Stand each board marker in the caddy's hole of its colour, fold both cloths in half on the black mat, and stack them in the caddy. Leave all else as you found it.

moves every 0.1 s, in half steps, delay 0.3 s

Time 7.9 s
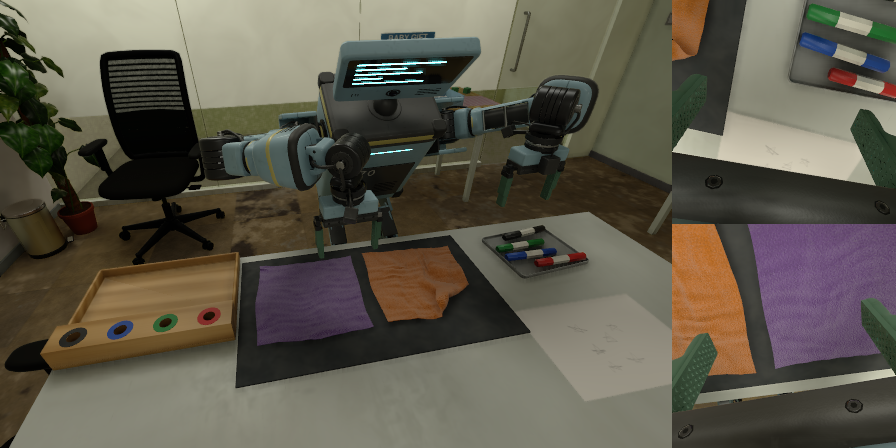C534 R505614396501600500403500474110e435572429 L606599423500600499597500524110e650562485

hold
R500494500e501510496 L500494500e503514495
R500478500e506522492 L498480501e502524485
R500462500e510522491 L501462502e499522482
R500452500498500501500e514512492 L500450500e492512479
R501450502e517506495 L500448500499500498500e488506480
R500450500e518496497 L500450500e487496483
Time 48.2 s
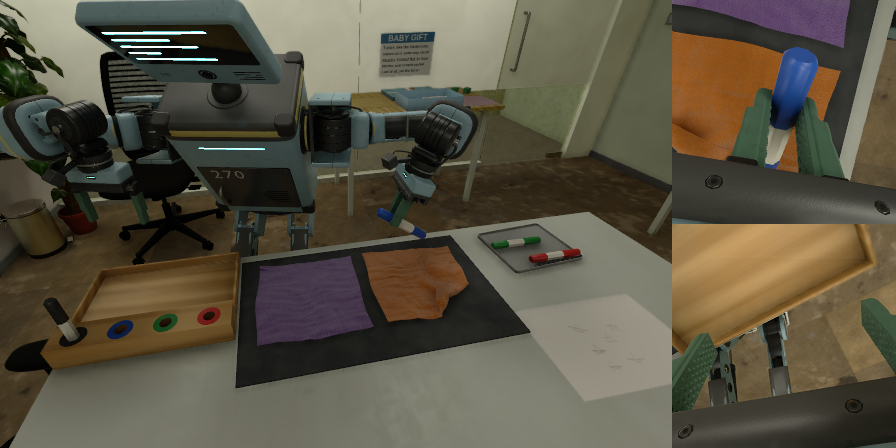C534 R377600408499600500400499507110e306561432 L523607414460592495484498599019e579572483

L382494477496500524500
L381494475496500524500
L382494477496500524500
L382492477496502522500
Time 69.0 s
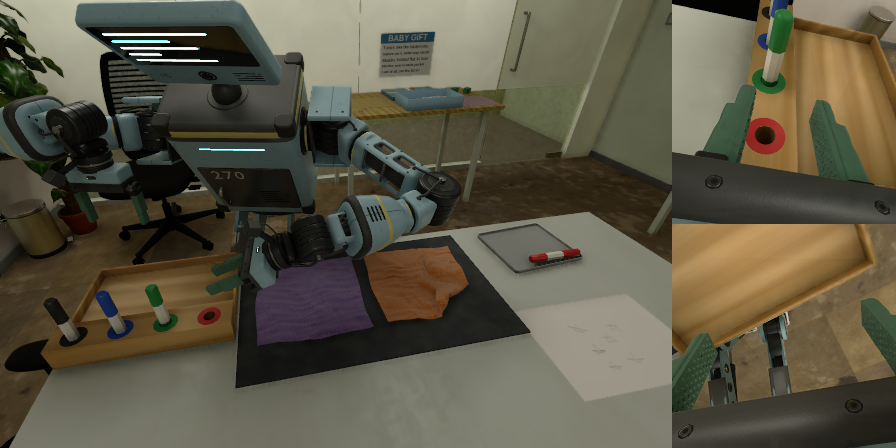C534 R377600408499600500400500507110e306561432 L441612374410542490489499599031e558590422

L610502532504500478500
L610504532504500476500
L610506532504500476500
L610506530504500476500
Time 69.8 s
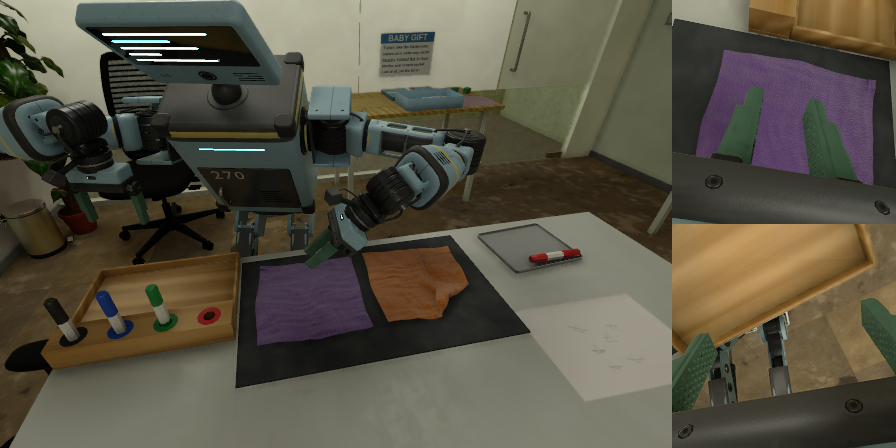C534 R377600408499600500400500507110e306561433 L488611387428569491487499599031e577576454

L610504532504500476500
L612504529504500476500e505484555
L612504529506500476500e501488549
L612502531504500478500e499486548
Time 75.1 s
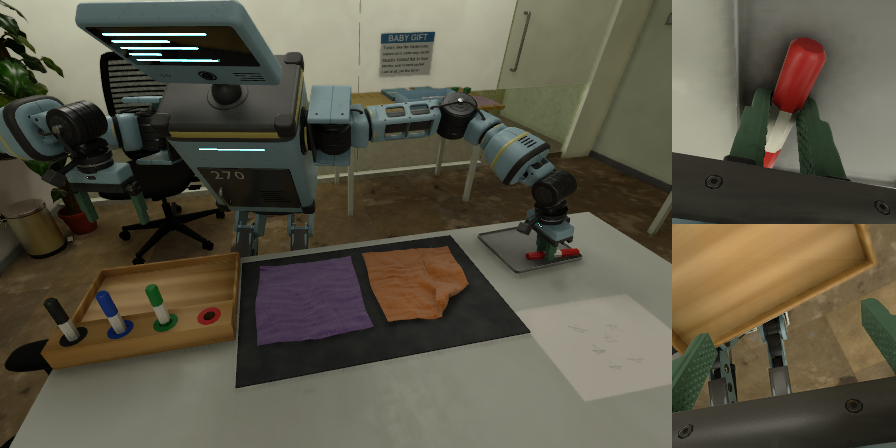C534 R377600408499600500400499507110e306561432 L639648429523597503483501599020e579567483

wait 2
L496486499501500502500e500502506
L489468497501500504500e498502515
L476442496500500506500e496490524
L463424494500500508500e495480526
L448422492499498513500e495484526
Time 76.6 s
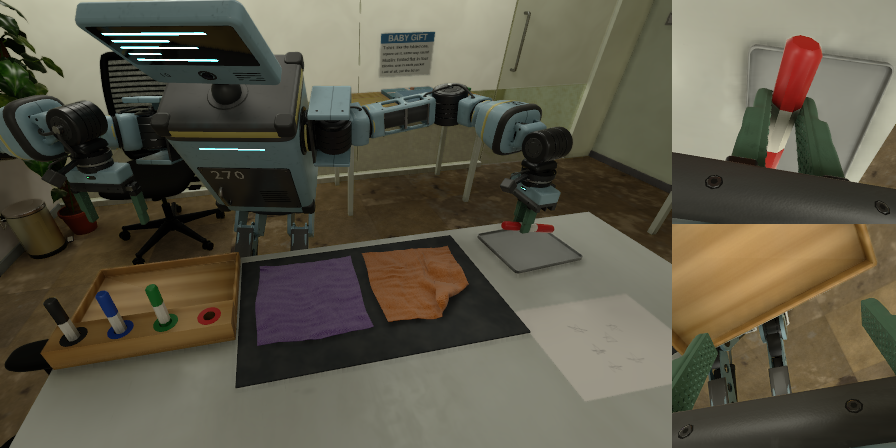C534 R377600408499600500400499507110e306561432 L607618423500600501483499599019e576561494

L396472475498500523500e502504493
L393482473496500524500e502506493
L389490474496502522500e503506489
L389494474496502522500e504510491
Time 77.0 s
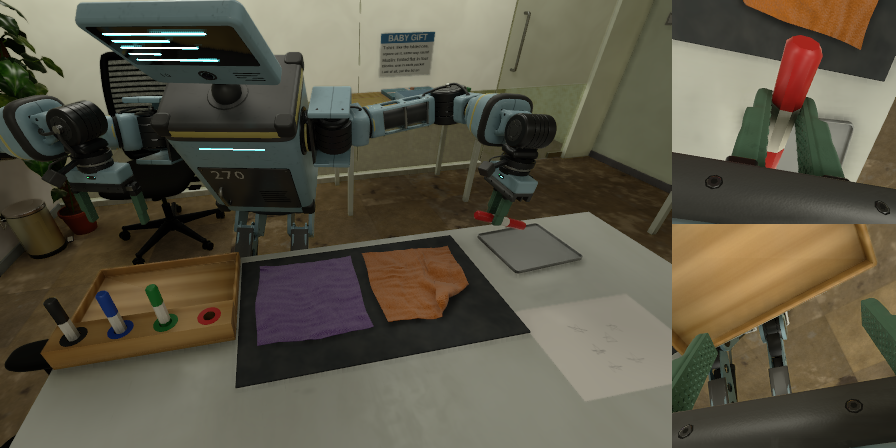C534 R377600408499600500400499507110e306561432 L585610418485599499484499599019e576562494

L389496473496500524500e505510486
L389496473496500524500e505510480
L389494473498500521500e506510478
L391494474498500521500e506510469
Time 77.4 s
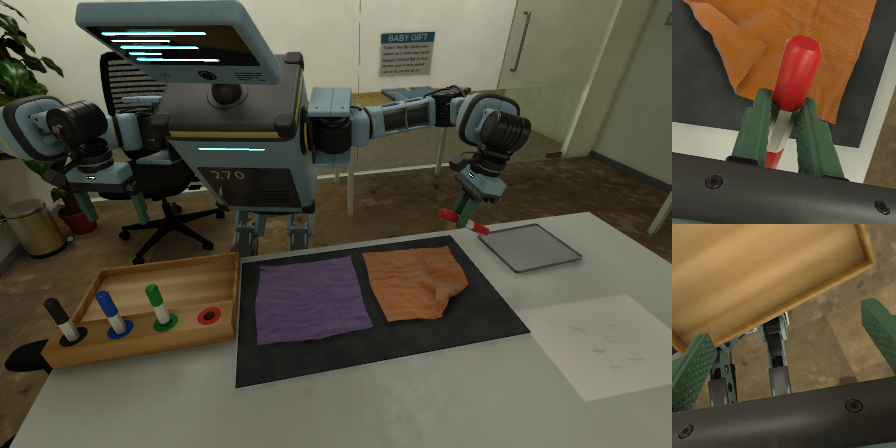C534 R377600408499600500400499507110e306561432 L561608413469595496485499599019e577564492

L391494474496502522500e506510467
L391494474496502522500e506510467
L391494474496500522500e505514457
L391494474496500524500
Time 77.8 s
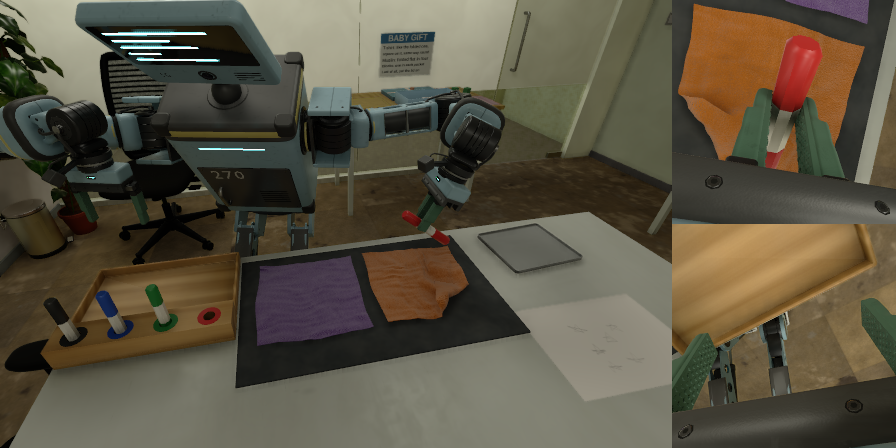C534 R377600408499600500400499507110e306561432 L538607407455589495486498599019e578566485

L391492474496500524500
L392496476498500521500
L391494474496500522500
L391494474496500522500
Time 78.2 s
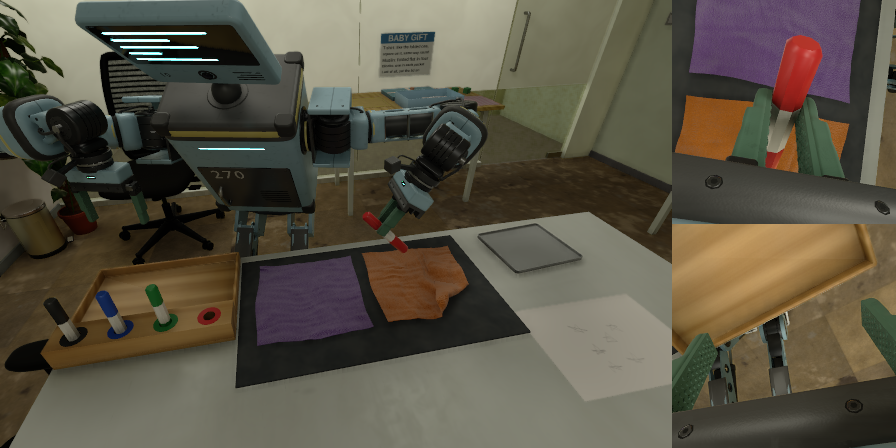C534 R377600408499600500400499507110e306561432 L514605402441580493486498599019e579568476

L394494475496500522500
L394498475495500520500
L393502473495502520500
L393508473497502519500
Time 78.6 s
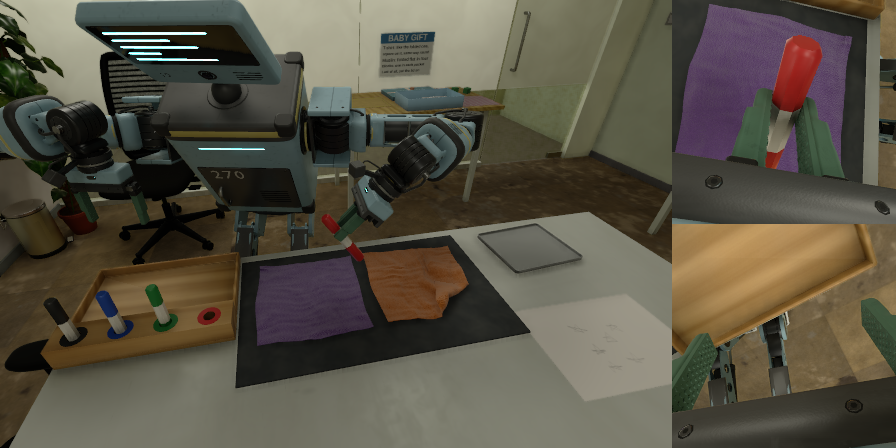C534 R377600408499600500400499507110e306561432 L491604397429570492487498599019e578572462

L396512475497500519500e474528422
L400514476495498520500
L409512477497500518500
L431510482497500513500
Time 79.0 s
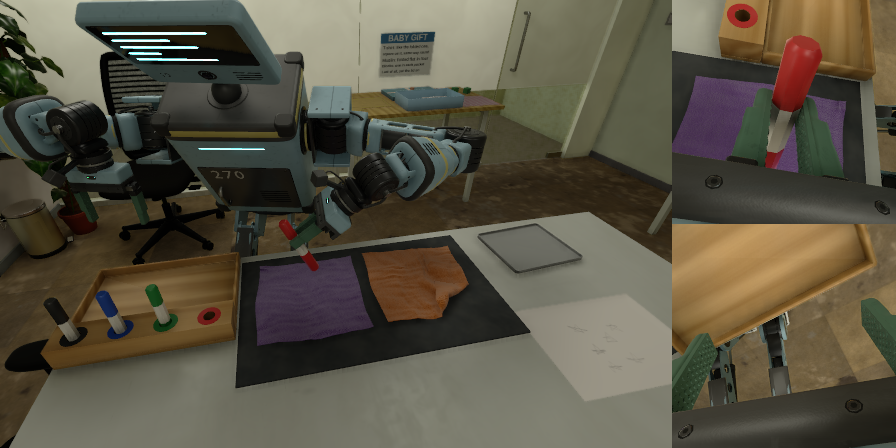C534 R377600407499600500400499507110e306561432 L468605392420559491488499599019e573579444

L455508487498500509500
L478504494
hold
hold
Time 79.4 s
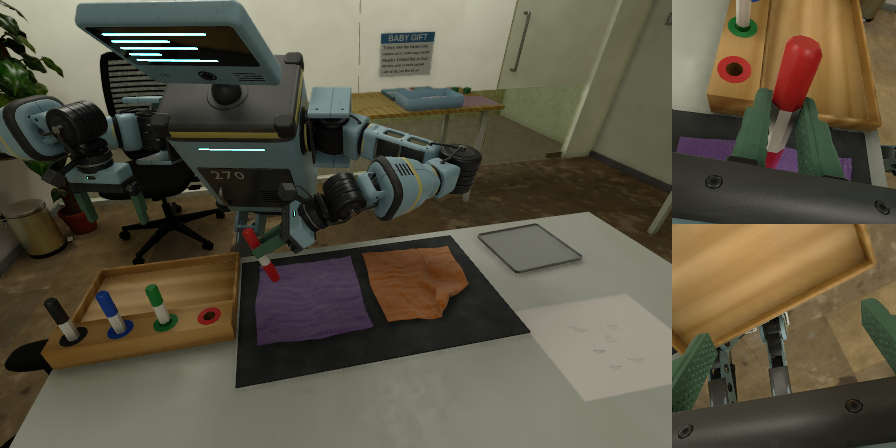C534 R377600407499600500400499507110e306561432 L452607388414550491489499599019e567584432

hold
hold
L489500491499500504500
L473498478499500511500
L453496463497500518500
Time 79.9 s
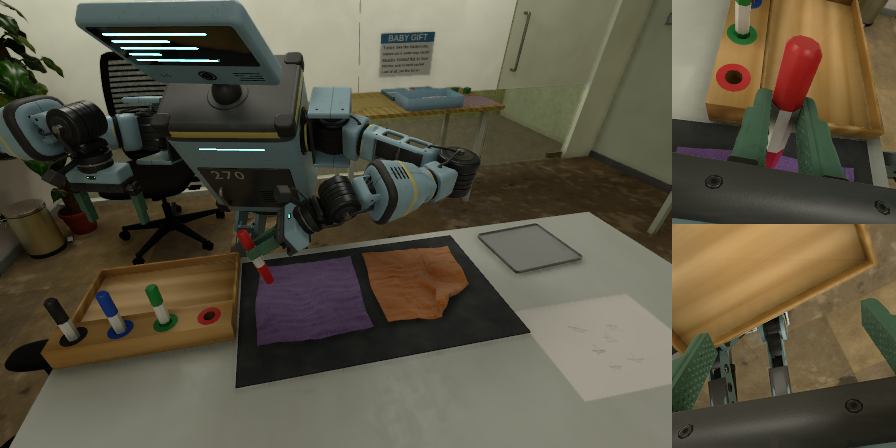C534 R377600408499600500400499507110e306561432 L452607388414550491489499599019e566584431

L434494450496500524500
L426494442497500526500
L426496444497500526500
L442502454496500522500
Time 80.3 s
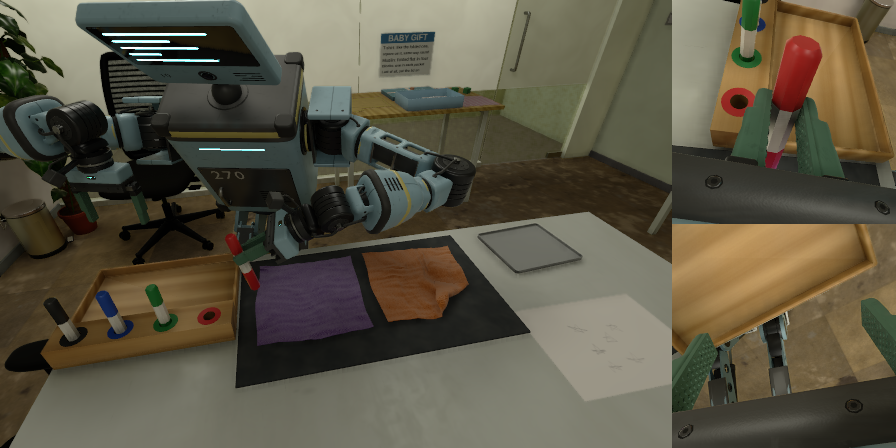C534 R377600408499600500400499507110e306561432 L442606381409539490489500599019e560590424

L460510467498500515500
L479518483498500509500
L493524496e492514500
L499524502
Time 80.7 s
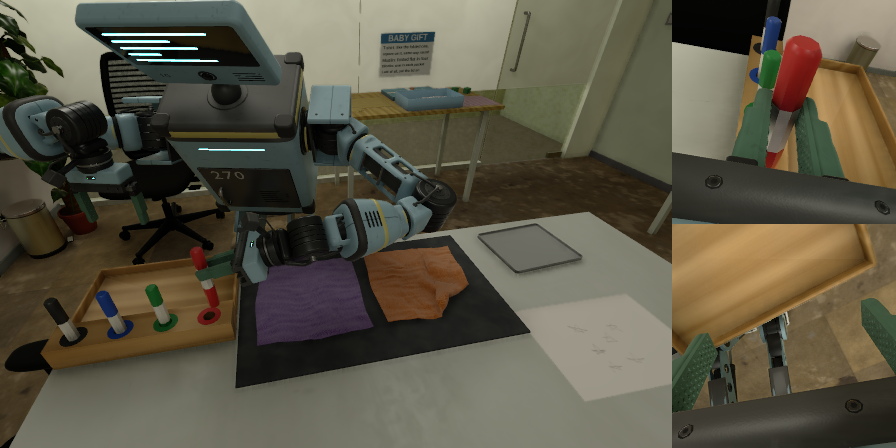C534 R377600407499600500400499507110e306561432 L429607371404524490490500599019e549600416

L501522504
L499518504
L499514502
L501520502
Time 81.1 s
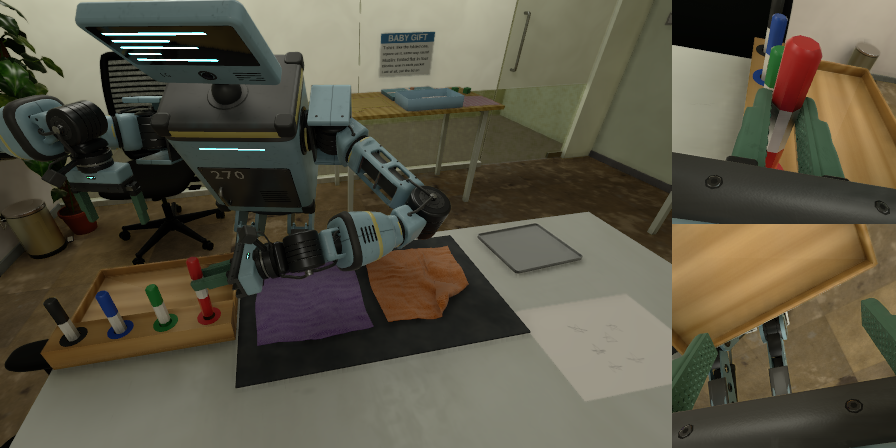C534 R377600408499600500400499507110e306561432 L428612370403523490490500599019e548603417

L501528502
L500534500
L499534498
L501528498
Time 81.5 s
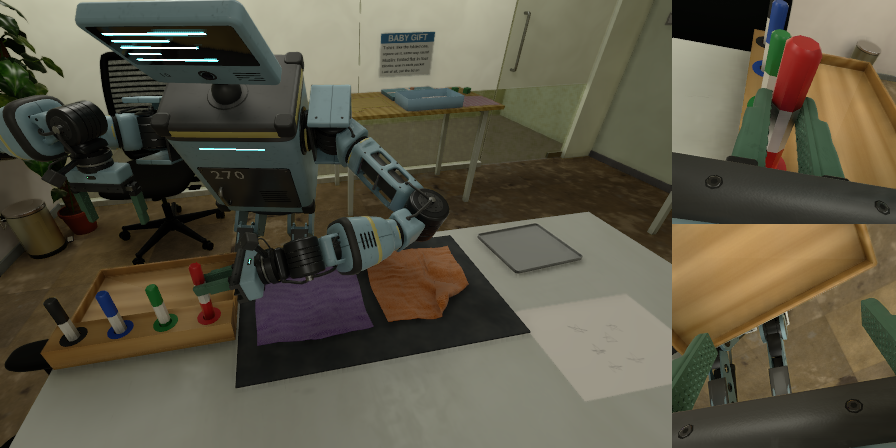C534 R377600408499600500400499507110e306561432 L428616371403523490490500599019e547606418

L502518499
L500508500
hold
hold
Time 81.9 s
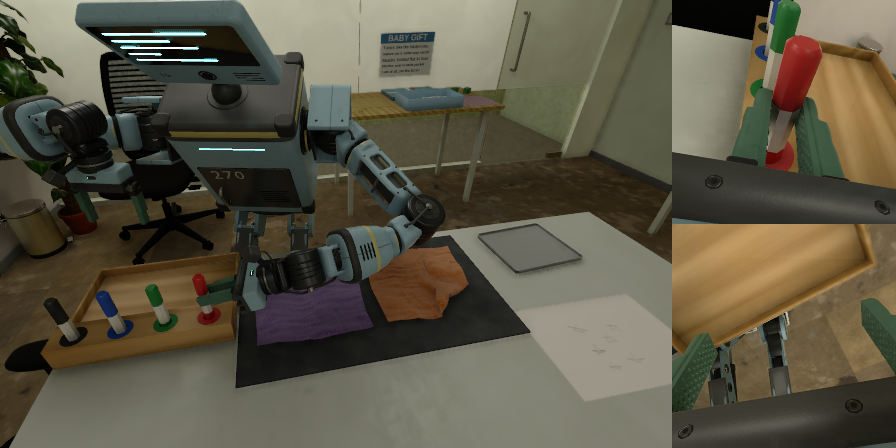C534 R377600408499600500400499507110e306561432 L428622370403523490490500599019e546610419

hold
R499500498500494500460 L500500500500500500525
R497500497500488500460 L502498499
R494502493500480500460 L506490500501500496500
R491502490500472500460 L513478501502500491500
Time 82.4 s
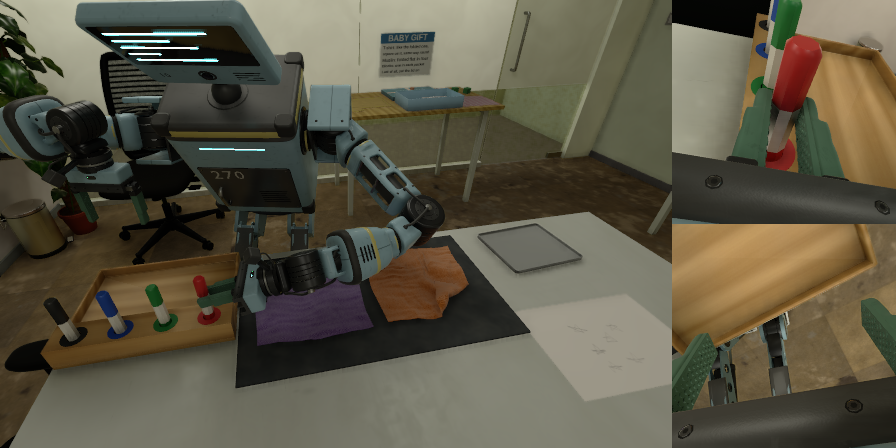C534 R377600408499600500400499507107e306561432 L428622370403523490490500599022e546610419

R489502489500466500473 L523460502502500485500
R488502487500464500500 L532448504502500479500
R489502489500464500500 L528446505503500474500
R489504489500464500500 L519454507504500470500
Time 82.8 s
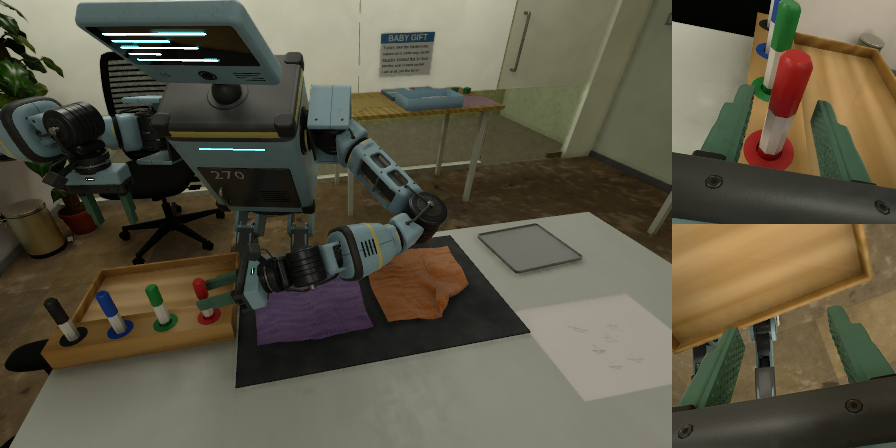C534 R376601406499600500401499490050e305563433 L430619371404527490490500599044e549603418

R488504487500464500500 L508464506503500466500e495426474
R488502487500464500500 L500472506503500466500e481432470
R489502489500462500500 L493476506504500464500e472436466
R489502489500462500500 L494478508504500464500e468440467
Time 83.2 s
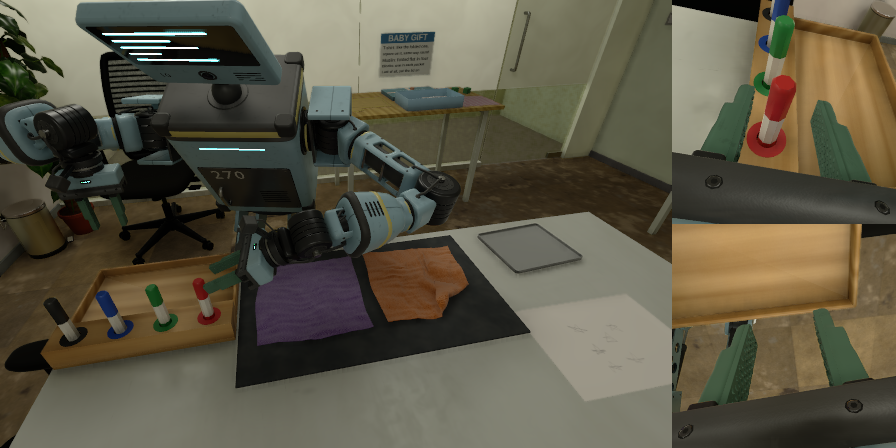C534 R373601403500600500407500463044e304564434 L435608372412546491489500599044e551587414

R489502489500464500500 L490482509503502464500
R488502487500464500500 L487486512503504464500
R488502487500464500500 L480492518503506464500
R489504489500464500500 L475500523503506464500e438430469
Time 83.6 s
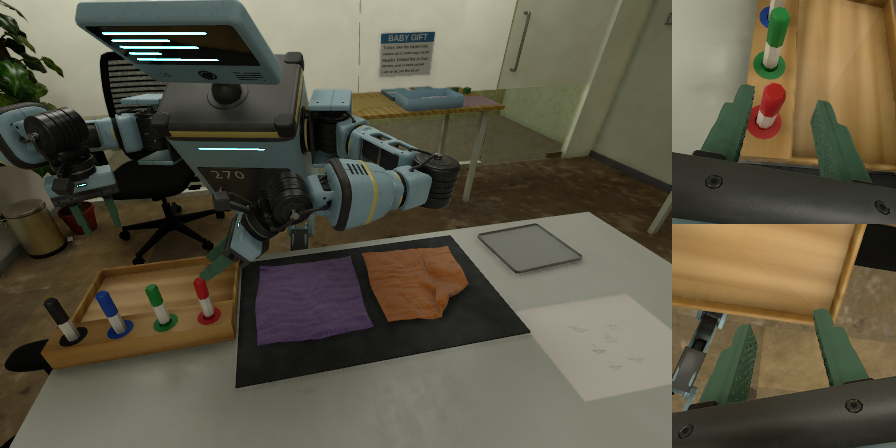C534 R371602401500600500421500439044e303566434 L434604374427568492489500599044e544574407

R489504489500464500500 L471502524501508465500e430392480
R489502489500464500500 L471502524499508465500e422384488
R489502489501464502500 L473504524501508465500e415402494
R490502486500464500500 L473502524501508465500e410424496
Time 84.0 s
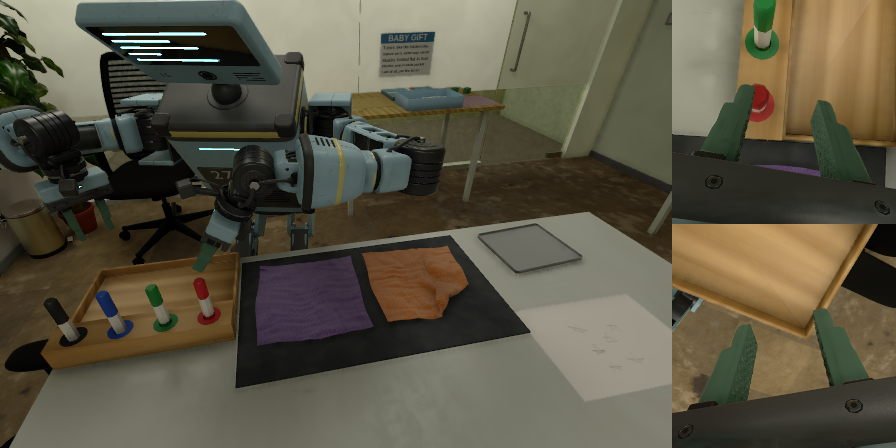C534 R368602398500600500440500420044e303567435 L430602378447585496494501600044e531558401

R490504486500464500500 L473502524501508465500e408444496
R489502489500464500500 L471500524501508465500e410460498
R489502491500464500500 L473500522501508466500e411472500
R489502491500468500500 L475502521500508469500e416480502
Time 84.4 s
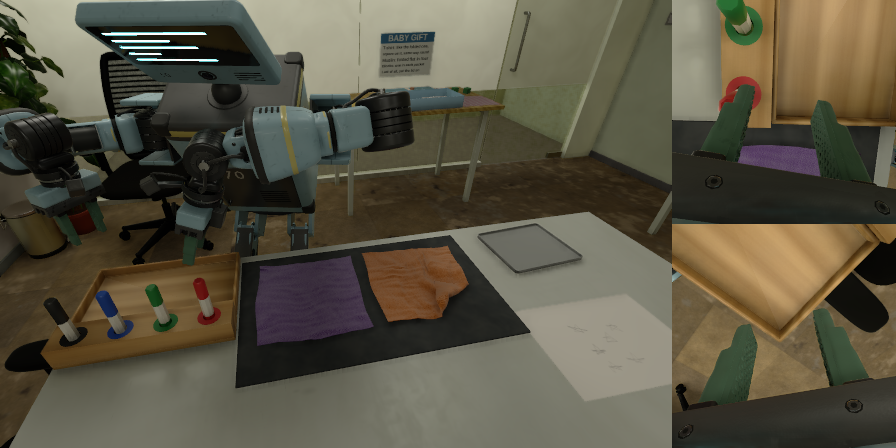C534 R366603395500600500463500407044e303568435 L424603383471596498500502600044e513541400

R492500492500476500500 L481500515500506477500e437488503
R496500493500484500500 L488500510500504485500e457492503
R499502496500492500500 L495500504500502494500
L499500502
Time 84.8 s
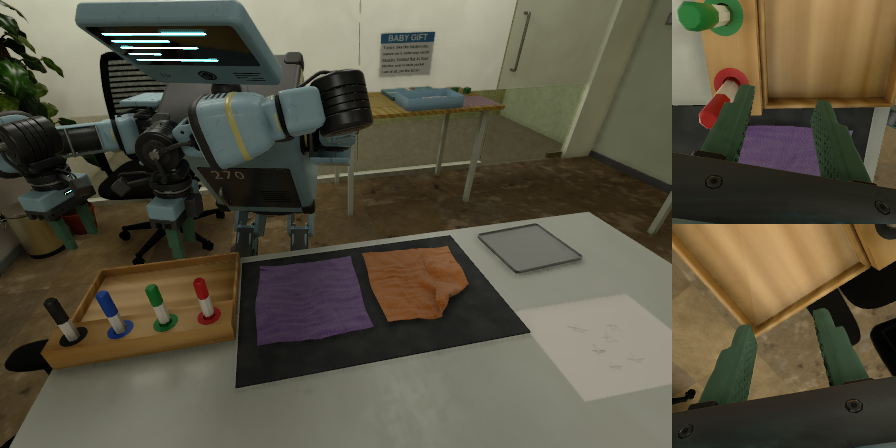C534 R364603393500600500488500401044e302569436 L418604388495600500506501600044e496536400

L500500500500500500500
hold
L500500500
B498503502
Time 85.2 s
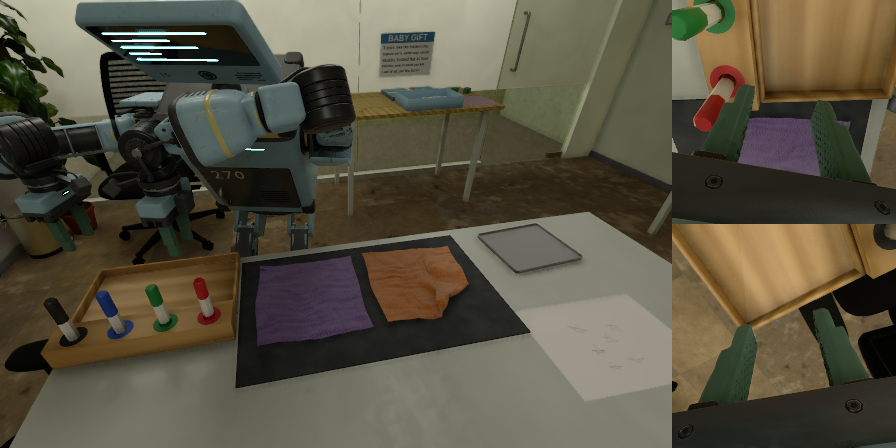C534 R363604392500600500493500400044e302569436 L417604389500600500508500600044e493536400

B495508506
B492513510
B488519513
B485523516
R502498501 B482527520
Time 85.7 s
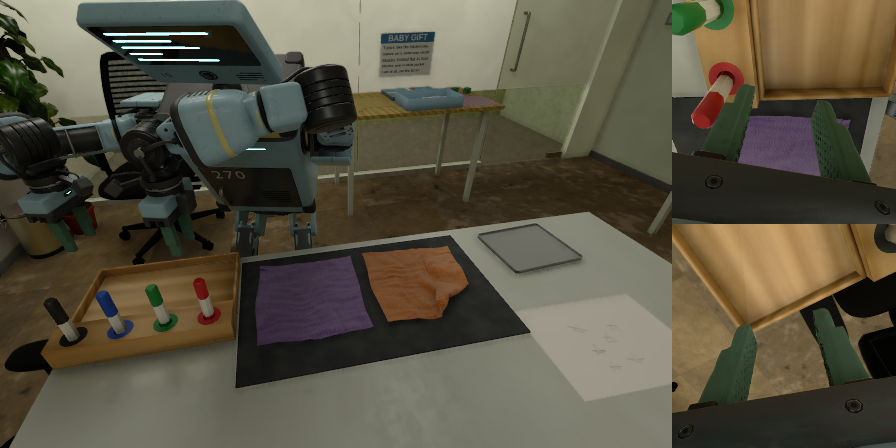C534 R366604393500600500494500400044e306569435 L420604389500600500506500600044e498536403

B480531523
B479533524
B478535525
B476536526
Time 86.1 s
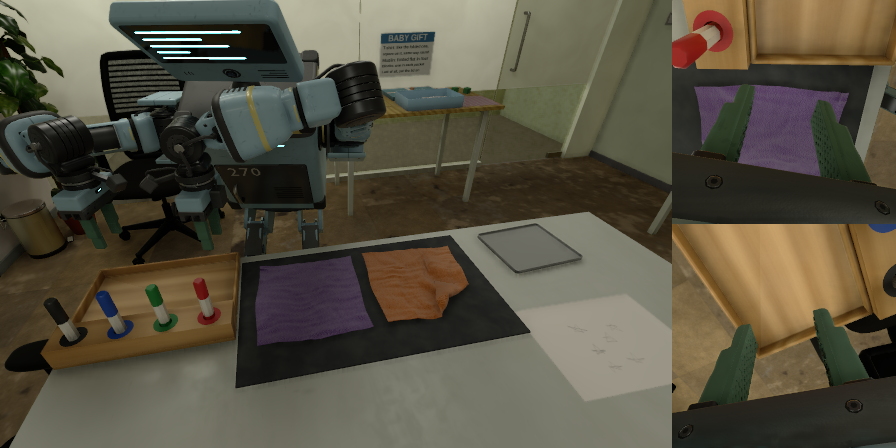C534 R383604395500600500499500400044e322569435 L437604395500600500501500600044e515536413

B476536526
B477535526
B478534525
B479531523
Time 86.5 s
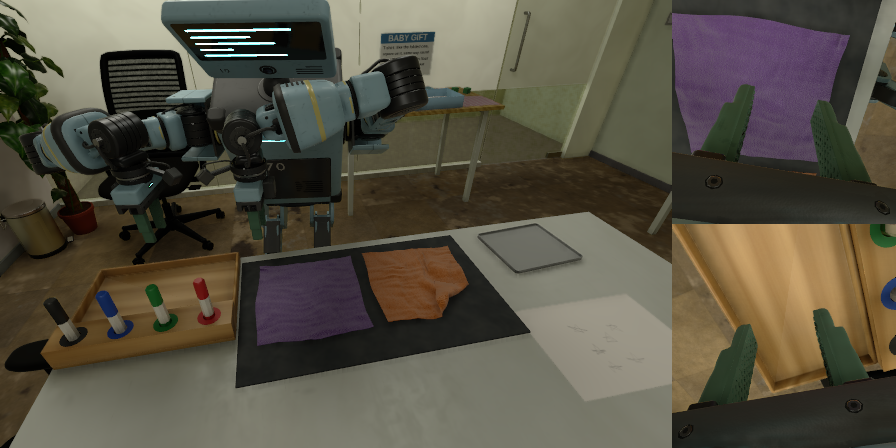C534 R407604401500600500507500400044e343569435 L461604404500600500494500600044e537536429

B482528521
B484525518
B487520515
B490515511
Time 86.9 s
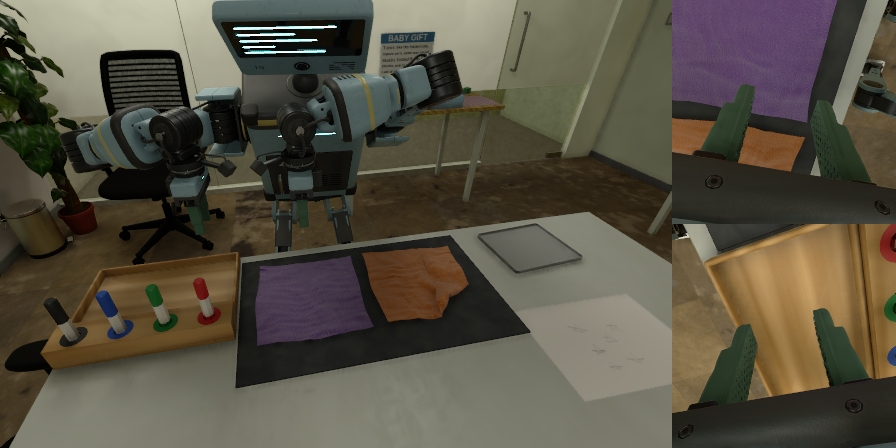C534 R429603408500600500514500401044e362569437 L483604415499600500486500599044e556536444

B494510507
B497505503
hold
hold
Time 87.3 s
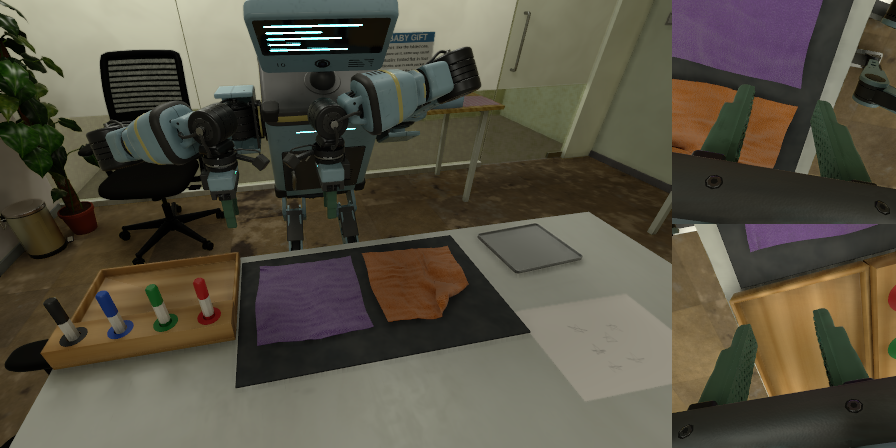C534 R441603412500600500518500402044e371569439 L494603422499600500482500598044e565536453

hold
hold
hold
R507514502 L507514502
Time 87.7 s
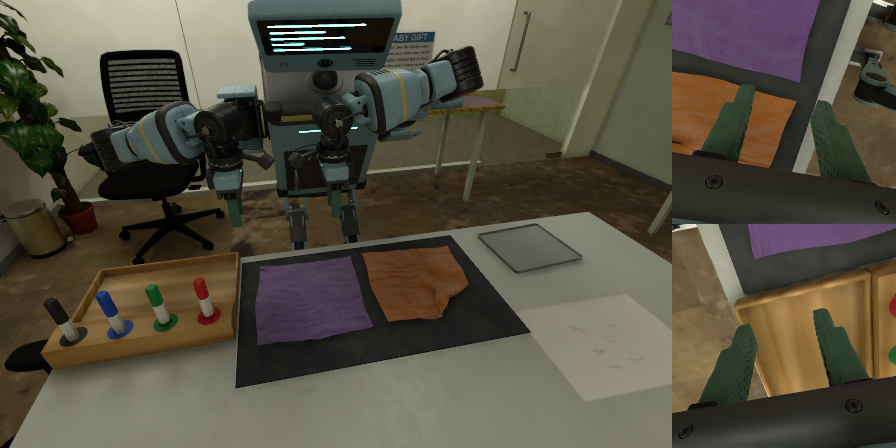C534 R442604412500600500518500402044e372569439 L495604422500600500482500598044e565536453

R514532505 L514532505
R524558506 L522560506e511504501
R533578507 L529580509500498500500e505496503
R536592509500498500500 L532590510e499494502
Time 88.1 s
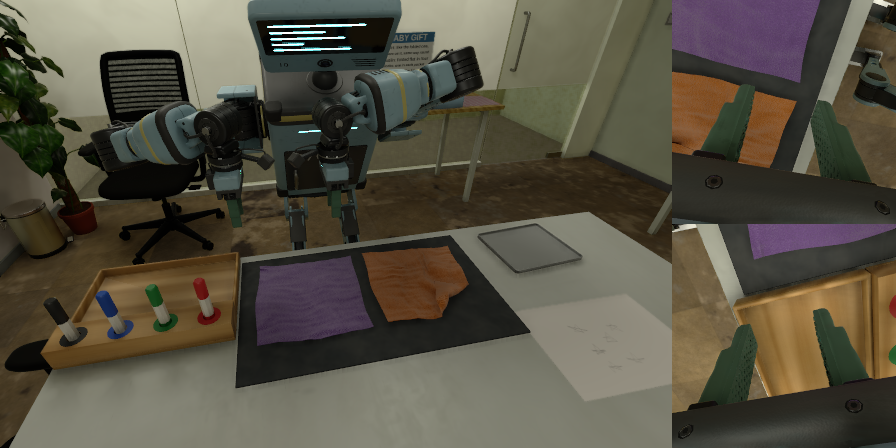C534 R443606413500600500518500402044e372571438 L496606423500600500482500598044e567537453

R531588508 L529586509e494498500
R522570506 L523568508e487500497
R514544505 L514544505e491502496
R505520503 L505520503e493502498
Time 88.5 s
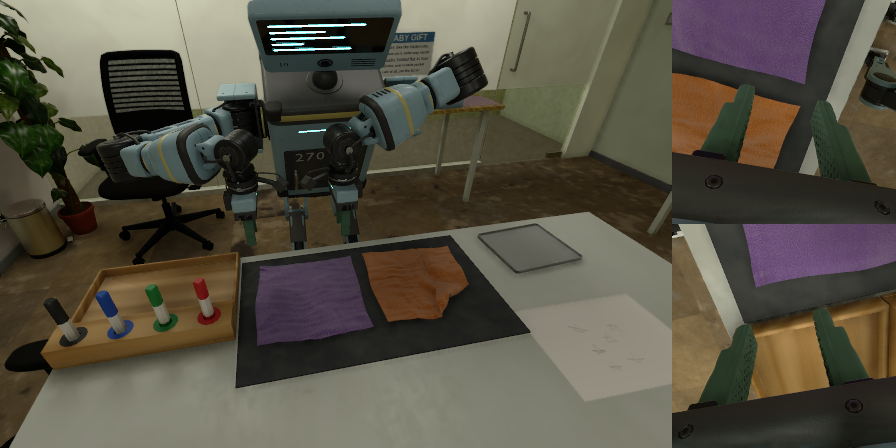C534 R450623414500600500519500402044e376578436 L502623424500600500481500598044e567536453

hold
R500500500 L500500500
hold
hold
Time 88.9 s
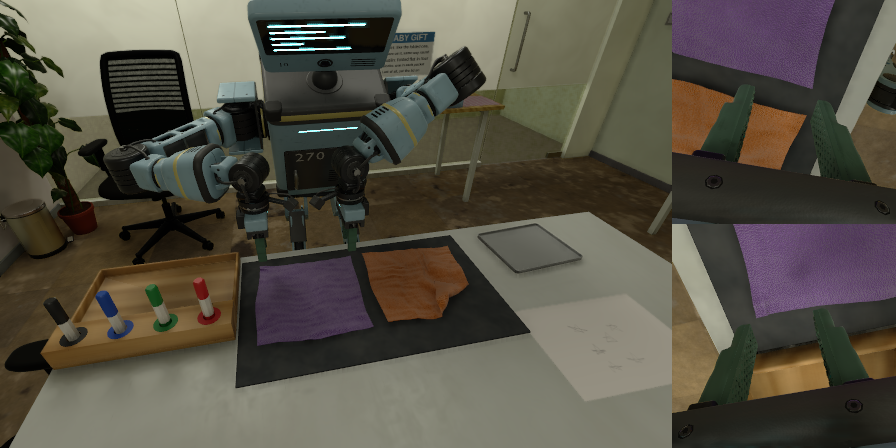C534 R452631415500600500519500402044e377581435 L504631425500600500481500598044e565536453

hold
R500512500 L500512500e489498499
R500526500 L498526501e476498496
R499542498498500501500 L496540499498500499500e467498494
R501550498 L497548497e459500493
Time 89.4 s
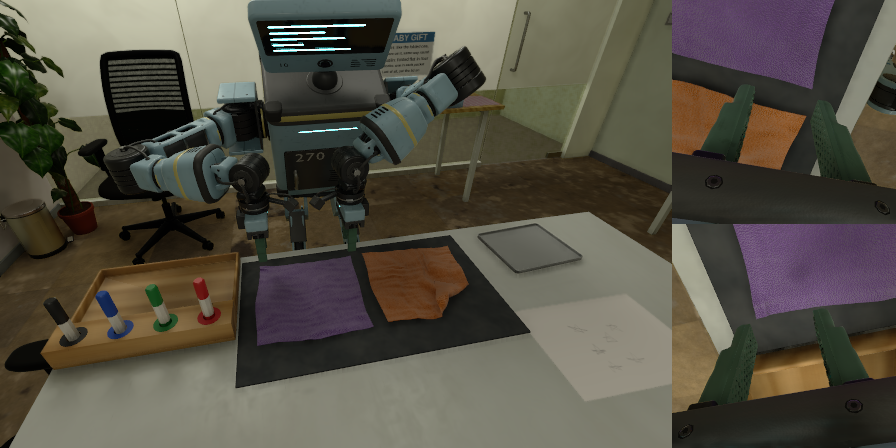C534 R452632415500600500519500402044e377581435 L505632425500600500481500598044e565536453

R501554498496500499500 L497552497e455502494
R501552498 L498550499498500501500e457502495
R500542500 L498540501e467506494
R500528500 L500528500e478506496
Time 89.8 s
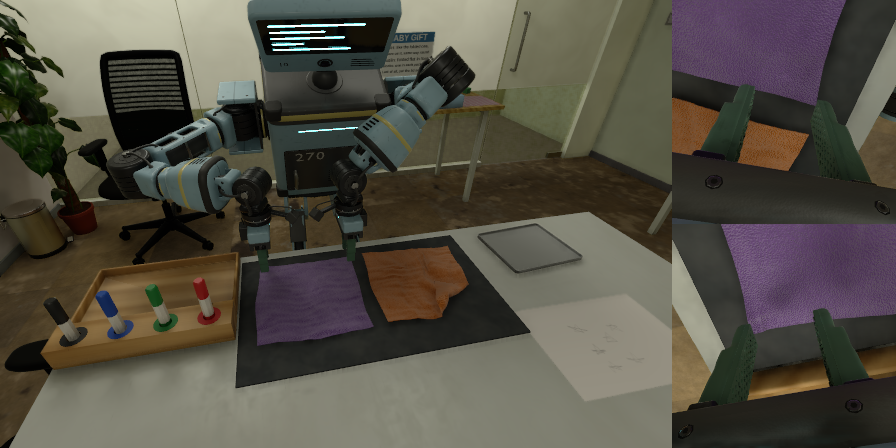C534 R452642415500600498519498402044e377586436 L504642425500600499481501598044e556536451

R502518499 L500520500
R502512499 L500514500
R500508500
hold
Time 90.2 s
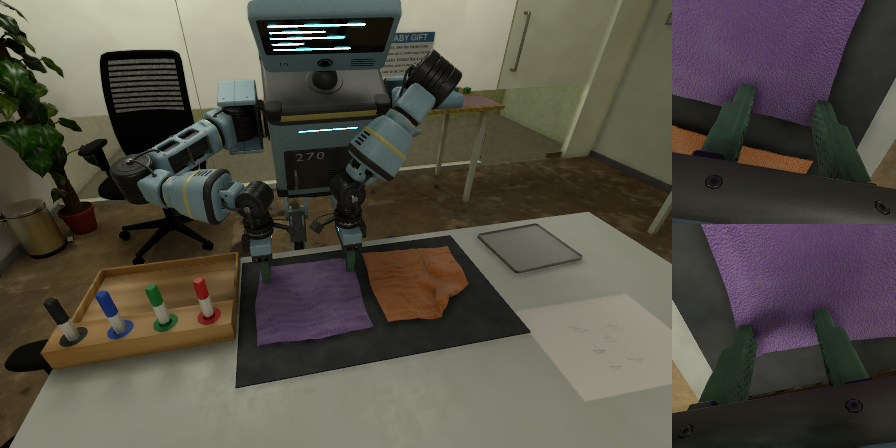C534 R452648415500600498519498402044e377589436 L504648425500600498481502598044e551538450

hold
L500510500498500499500
R501508496500502500486 L501508496498500499490
R503506489 L502506491498500499490
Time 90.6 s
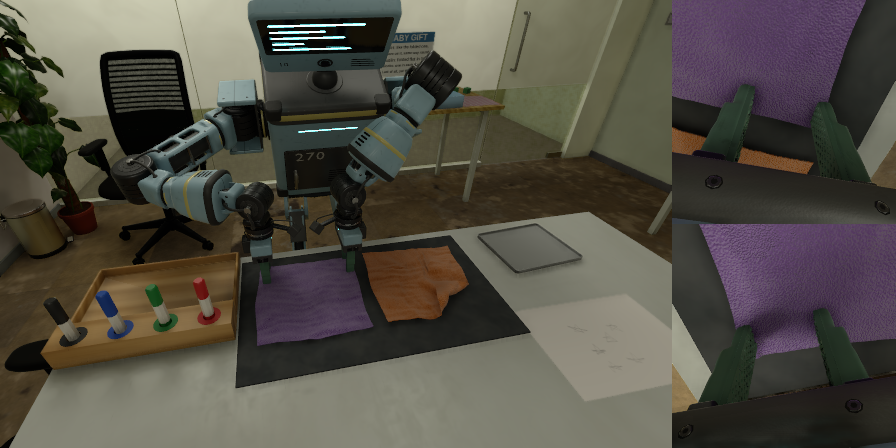C534 R452648415500600498519498402044e377589436 L504648425500600498481502598044e552538450

R503504481498500501490 L505504480498500501490
R504504476498500501490 L506504476498500501490
R502504479498500499490 L504504478498500499490
R501504481498500499490 L505504480498500499490
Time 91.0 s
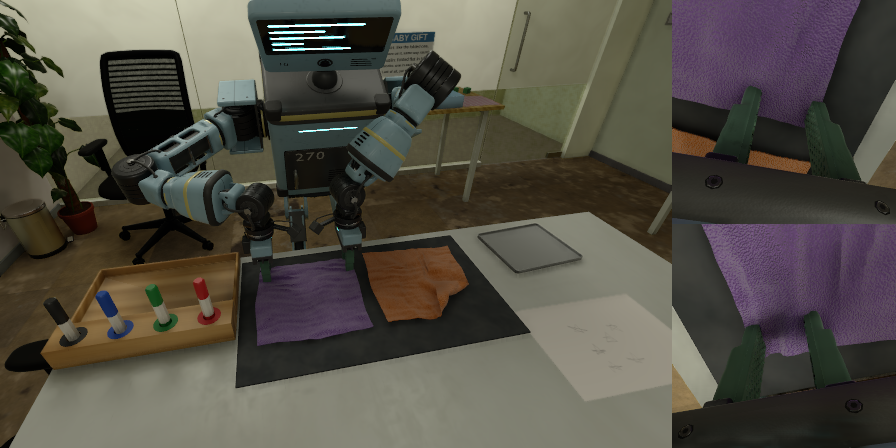C534 R453648414500600499519499402029e378589436 L504648424500600498481502598028e552539450

R502504483498500501490 L503504482498500501491
R501504487498500501494 L505504488500500500492
R502504491498500501495 L504504491499500498495
hold
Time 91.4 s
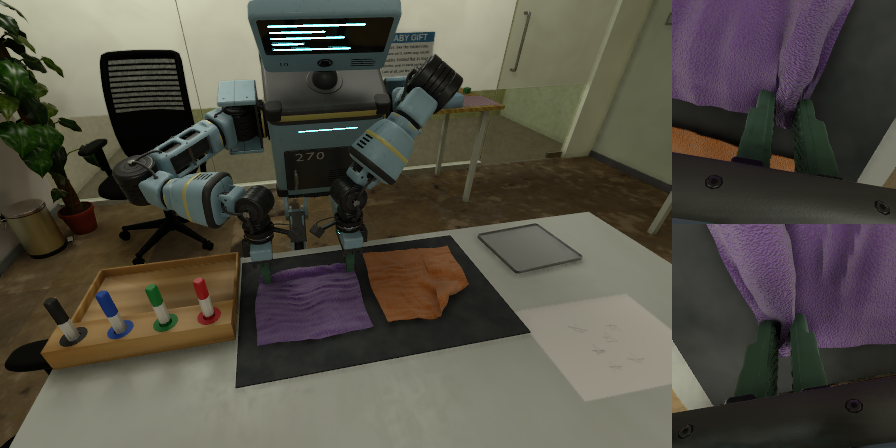C534 R453649410500600498519498402009e379589435 L504648420500600498481502598009e553540449

hold
hold
hold
R499496496500502500500 L501496498500500500500
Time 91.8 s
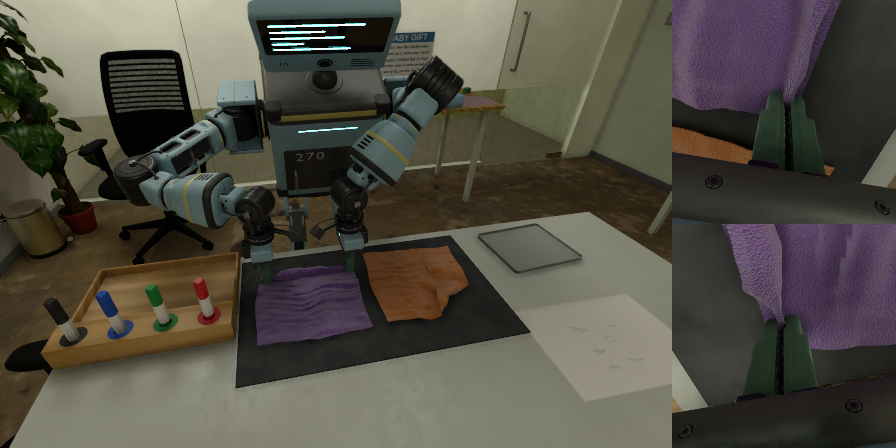C534 R454648410500600498519498402003e380589435 L504648420501600498481502598002e553540449

R499484496 L501484498
R498462501502500499500 L501462502502500501500
R498440507502500501500 L500440506
R497422513502500501500 L499422513502500499500e518452526
R497412518e495456497 L497412519502500499500e515444533
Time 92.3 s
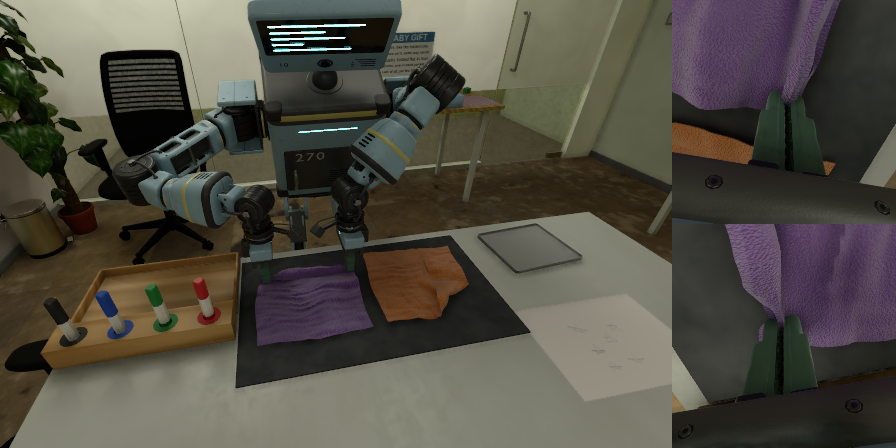C534 R454645409501600499519499402002e379587434 L504644420500600499481501598002e555538450

R494404522e494452500 L496402522e522446535
R494400524e494454500 L496400524e537462529
R495400526e498454501 L497400526e539470529
R495400526 L497400526e538478525
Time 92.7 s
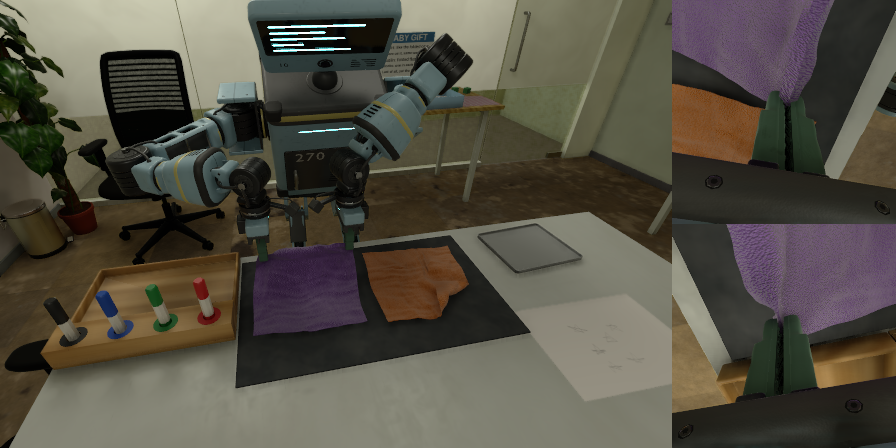C534 R453626413500600500519500402002e378579434 L504626423500600499481501598002e559527457

R494400524e501442502 L496398524e532478526
R496400524e500430506 L496400522e531484521
R496404524e499422513 L496404522e524486518
R496412522e498424517 L498412521e520494513
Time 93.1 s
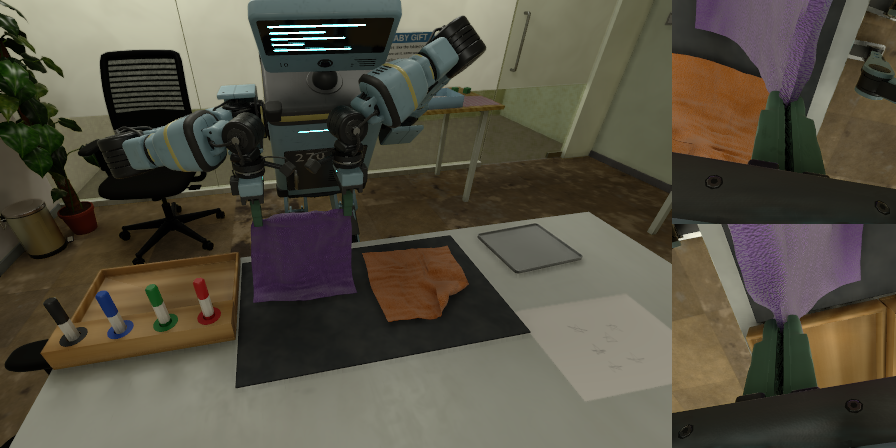C534 R452604419500600500519500402002e378568434 L503604429500600499481501598002e567522463

R496434516e498442517 L498434517e514498506
R496456509e501464510 L499458511e508504500
R499478502 L499480504e503504497
hold
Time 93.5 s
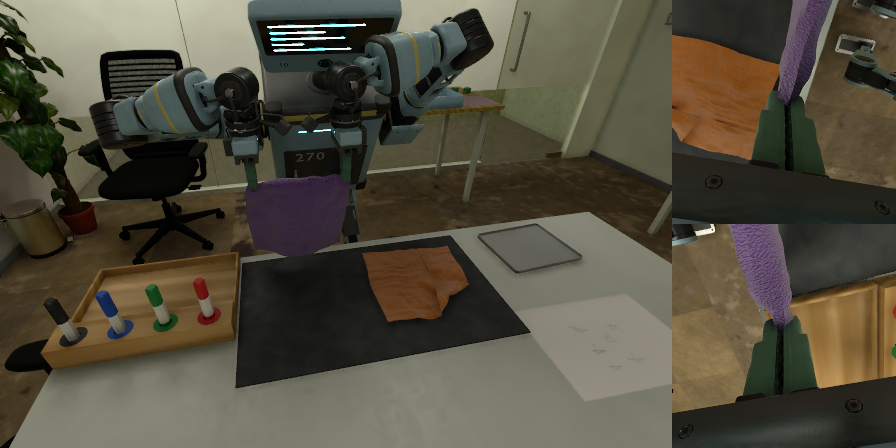C534 R451586423500600500519500402002e378553437 L502585433500600499481501598002e572520466

R500500500
hold
hold
hold
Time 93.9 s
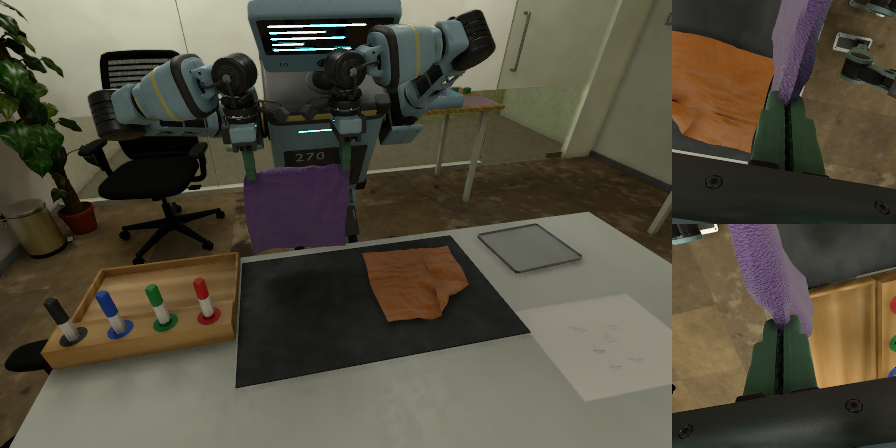C534 R451583424500600500519500402002e378551438 L502583434500600500481500598002e573520466

hold
hold
R499512496 L501512496
R500526492 L502524491
